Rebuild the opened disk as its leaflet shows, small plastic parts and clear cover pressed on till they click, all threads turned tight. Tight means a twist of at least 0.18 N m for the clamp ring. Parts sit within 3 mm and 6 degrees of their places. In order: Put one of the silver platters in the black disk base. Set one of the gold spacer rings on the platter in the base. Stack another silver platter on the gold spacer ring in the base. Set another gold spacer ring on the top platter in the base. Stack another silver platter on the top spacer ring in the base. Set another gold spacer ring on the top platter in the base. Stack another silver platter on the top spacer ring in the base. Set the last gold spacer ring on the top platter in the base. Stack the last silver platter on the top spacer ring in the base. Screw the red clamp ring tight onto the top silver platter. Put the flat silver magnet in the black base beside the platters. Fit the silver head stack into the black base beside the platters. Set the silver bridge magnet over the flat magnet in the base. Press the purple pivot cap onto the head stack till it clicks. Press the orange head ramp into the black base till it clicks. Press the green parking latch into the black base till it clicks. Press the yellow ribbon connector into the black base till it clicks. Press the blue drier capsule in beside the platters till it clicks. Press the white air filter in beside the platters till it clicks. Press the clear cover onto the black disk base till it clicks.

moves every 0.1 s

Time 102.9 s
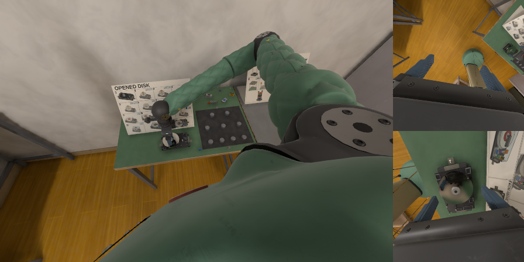C558 R464672352500600500480500598103e575577397 L331535274500600500586500551110e325517153 E468558

R492454525500478500500e497463507
R491452529500474500500
R490453530500472500500
R490454532500472500500
R489455533500472500500
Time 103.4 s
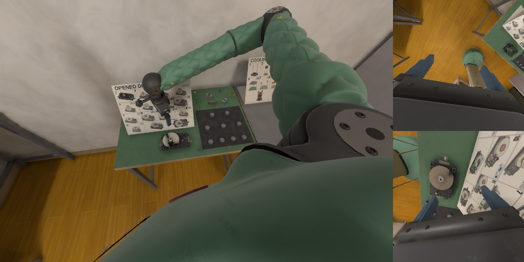C558 R458648367500600500439500579103e576558399 L331535274500600500586500551110e325517153 E468558

R489457535500471499500
R488458537500471500500
R486461538500471500500e490478502 Le499495506
R485464541500471500500e488478502
R483469543501471500500
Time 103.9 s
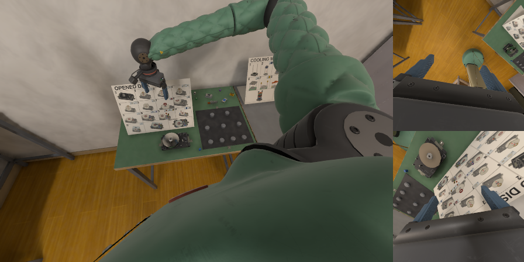C558 R451628386500600500408500538103e574546399 L331535274500600500586500551110e325518153 E468558

R483476546501472500500
R482485549500472500500
R481495549500475500500
R480506548500480500500
R480515548501486500500e466510503
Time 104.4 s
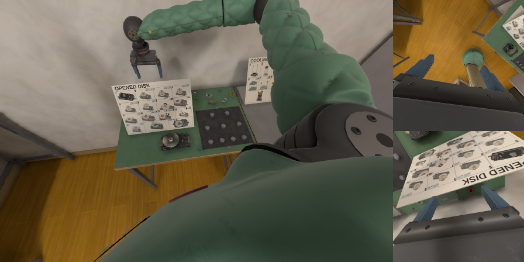C558 R441622412500600499400500493103e566545401 L331536274500600500586500551110e325518153 E468558

R481524544501493501500
R482530540
R485538536
R487543531501500500500
R489547526
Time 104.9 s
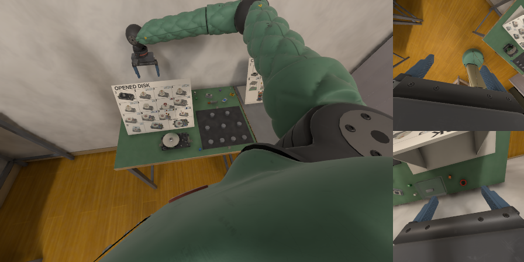C558 R432639433500600499401500486103e552553401 L331535274500600500586500551110e326518152 E468558

R491550521
R493552516e468530496
R495554513
R497552509
R499548506
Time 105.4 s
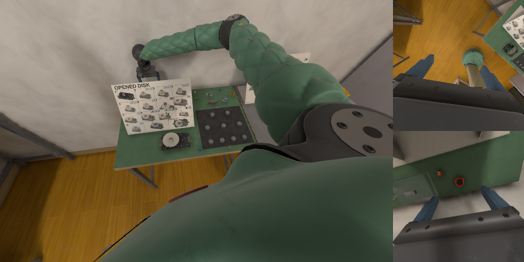C558 R428665441500600500401500486103e541567399 L331535274500600500586500551110e326517152 E468558

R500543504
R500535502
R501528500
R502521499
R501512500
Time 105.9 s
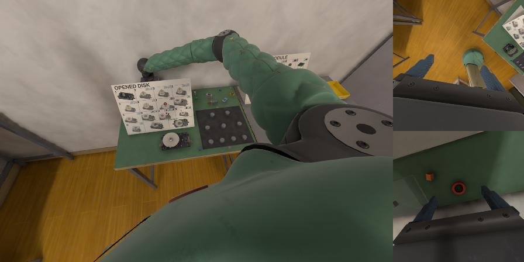C558 R427683443500600500401500487103e536577397 L331535273500600500586500551110e326518152 E468558

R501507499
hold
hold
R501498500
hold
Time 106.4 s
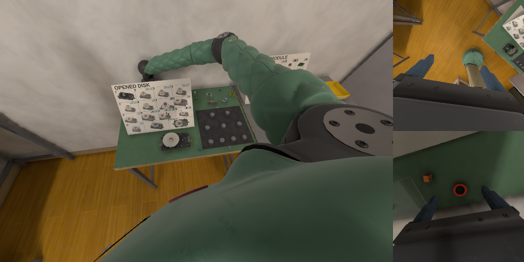C558 R427686443500600500401500487103e535578397 L331535274500600500586500551110e326517153 E468558

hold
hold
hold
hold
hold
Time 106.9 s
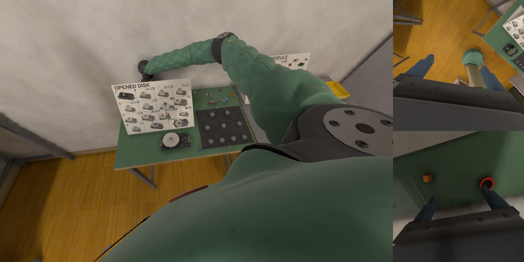C558 R427686443500600500401500487103e535579397 L331535274500600500586500551110e326517153 E468558

hold
R502494500500498500460
R501489500500496500460
R498481499500492500460
R494476497500489500500
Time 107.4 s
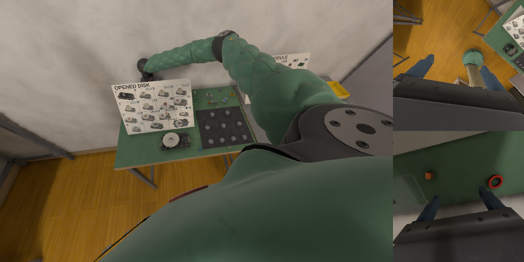C558 R427682443500600500402500481081e535577397 L331535274500600500586500551110e326517152 E468558

R485475497500486500469
R478481496500484500500
R473494495500483500500
R475508496500484500500
R481518496500485500500
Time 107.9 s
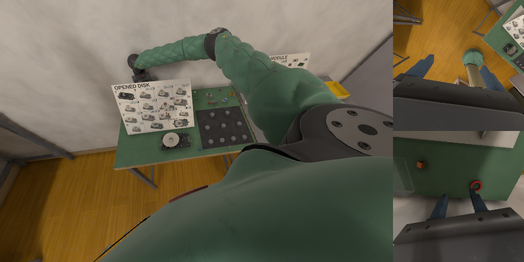C558 R415676441501600500411501454050e526575396 L331535274500600500586500551110e326517153 E468558

R490522498500487501500
R497520500500490501500
R500515499500493500500
R502510499501495500500
R501505499501497500500
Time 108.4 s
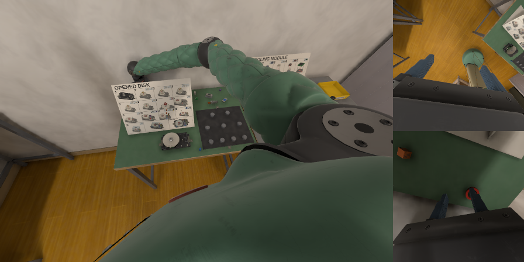C558 R412686441500600500420500440050e520581393 L331534274500600500586500551110e326517152 E468558

R501501500
hold
hold
hold
hold
hold
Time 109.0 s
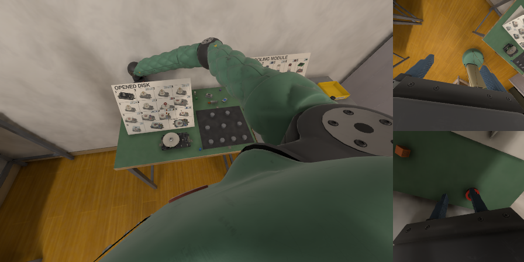C558 R412687441500600500421501439050e520582393 L331535274500600500586500551110e326517153 E468558

hold
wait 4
R498499499
R494499498
R489498496
R485498496
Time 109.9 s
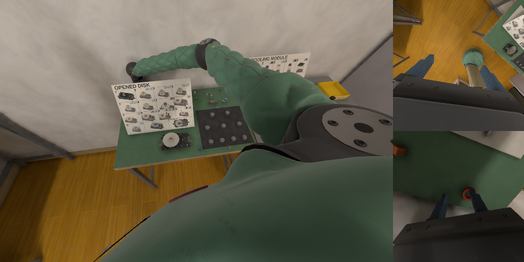C558 R409687440500600500421501439050e517582392 L331535274500600500586500551110e326517153 E468558

R485498497
R487498497
R492498498
R496499498
hold
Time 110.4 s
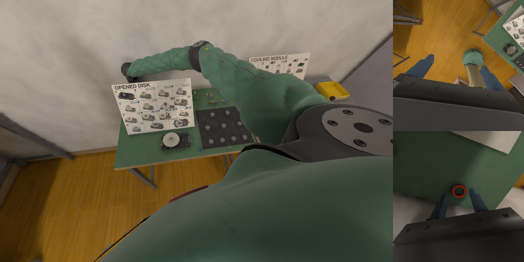C558 R403687440501600500421501439050e511583390 L331535274500600500586500551110e326517153 E468558

hold
R502498500
hold
hold
hold
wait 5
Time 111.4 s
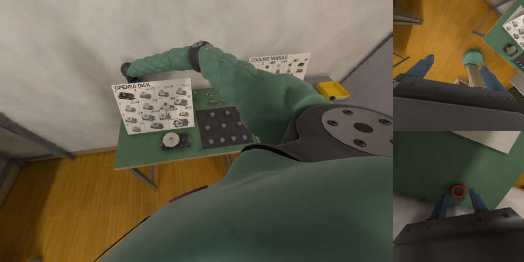C558 R403687440500600500421501439050e511583390 L331535274500600500586500551110e326517153 E468558

R501502499
R502505499
R502508499
R502509500
R501508500
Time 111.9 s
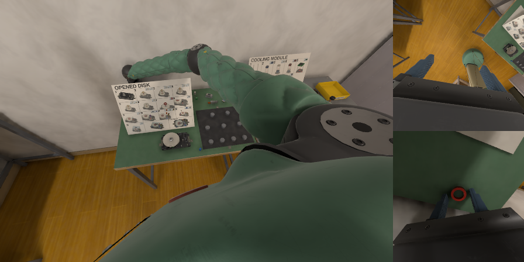C558 R403692440501600500421501439050e509585389 L331535274500600500586500551110e326517153 E468558

R501505500500500501500
hold
R502499499
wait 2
R502498499500500500460
R502498499500500500460
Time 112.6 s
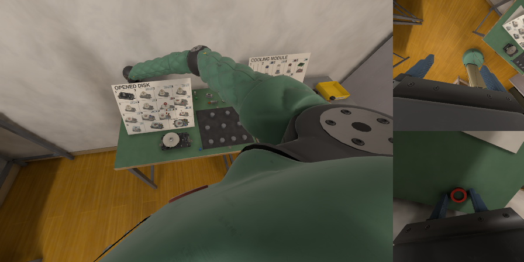C558 R403693440500600500421500439050e509587389 L331535274500600500586500551110e326517153 E468558

R501498500500500500460
R501498500500500500460
R502498499500500500490
R502499499500500500490
R502496499500500500490
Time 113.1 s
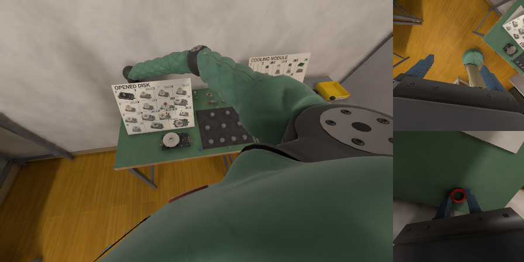C558 R403693440500600500421500439034e509587389 L331535274500600500586500551110e326517153 E468558

R501491499
R501482500e490493498
R502471499
R503458498
R505451496
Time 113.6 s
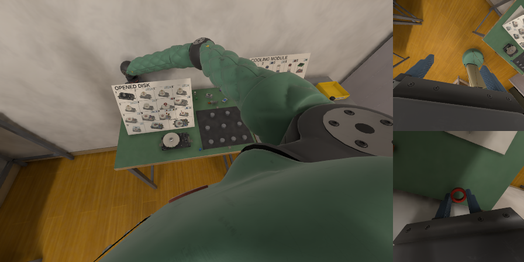C558 R403682439500600500421500439034e513579392 L332535274500600500586500551110e326518152 E468558

R506444495
R508443492
R511443489
R513446486
R516448484
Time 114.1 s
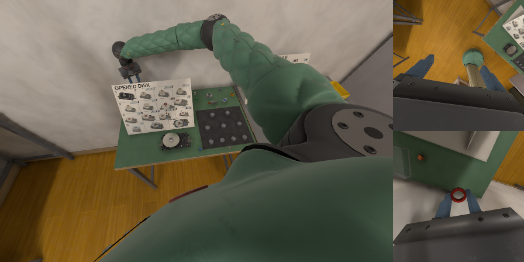C558 R407654435500600501421500439034e525563398 L331535274500600500586500551110e326518153 E468558

R519449481
R522452478
R525454474499498500500e522476504 Le499494506
R527458470499495500500
R529461467500490500500
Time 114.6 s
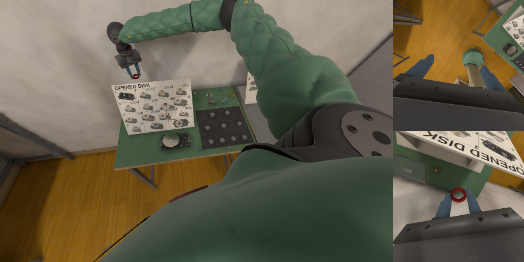C558 R418630422500600501423500436034e542548401 L331535274500600500586500551110e326518152 E468558

R530471463500484499500
R532478459499479499500
R532490456499476500500
R530501455499475500500e522501500
R529513455499474499500e515505499
